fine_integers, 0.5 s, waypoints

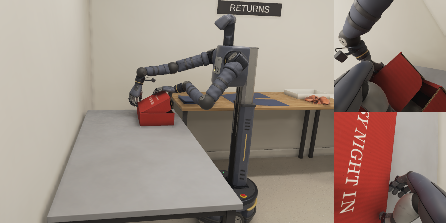R 658 -131 98, -11 -46 -88, 53 72 -44, 48, tips 15 15 124, 21 78 126, 4 79 125, -13 79 121, -28 81 109. L 492 -113 131, 47 -25 -84, -75 38 -54, 96, tips 15 11 122, 21 -105 124, 4 -106 125, -12 -107 121, -28 -103 103. Base. Camera 882 1978 586, -20 -95 -25, -98 20 3
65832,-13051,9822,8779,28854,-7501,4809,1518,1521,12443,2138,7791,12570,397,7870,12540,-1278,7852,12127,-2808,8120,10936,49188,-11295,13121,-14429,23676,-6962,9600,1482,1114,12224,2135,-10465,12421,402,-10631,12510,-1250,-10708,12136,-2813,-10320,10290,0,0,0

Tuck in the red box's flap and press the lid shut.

65836,-13062,9774,8757,28910,-7487,4788,1500,1528,12446,2155,7776,12524,402,7878,12544,-1275,7844,12128,-2791,8066,10920,49469,-11228,12376,-14672,24330,-5805,8684,1353,632,12321,2101,-9098,12766,401,-10622,12510,-1245,-10655,12125,-2834,-10486,10268,10,0,1
